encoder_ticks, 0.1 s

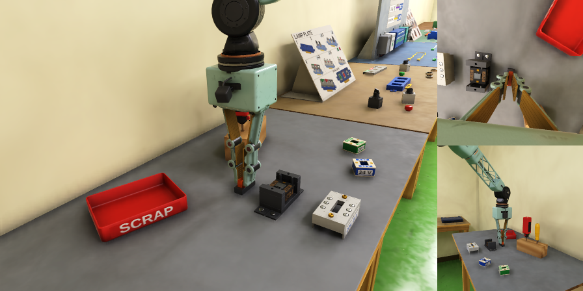R joints -24 62 67 0 51 -67, 935 395 41, 0 0 -100, 100 0 0, 11. Torso joints 161. Base. Camera 575 903 393, 59 -70 -41, -78 -62 -6
1780,2749,2812,2049,2631,1290,11,161,0,0,2048

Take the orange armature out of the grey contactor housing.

1780,2750,2811,2049,2632,1289,30,161,0,0,2048
